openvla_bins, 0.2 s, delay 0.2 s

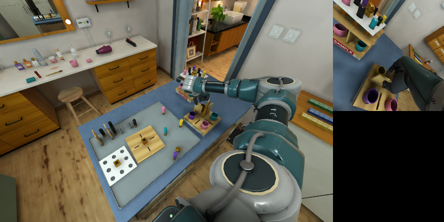R 203 -59 795, 9 66 74, 77 -51 37, 10, tips 15 29 124, 15 65 125, 7 44 71, -10 42 64, -22 40 59. Base. Head -39 48. Camera 714, 1 -65 -76

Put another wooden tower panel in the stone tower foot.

92 136 121 128 127 129 26 128 128 128 128 128 128 128 128 129 128 128 128 128 128 128 128 128 128 128 128
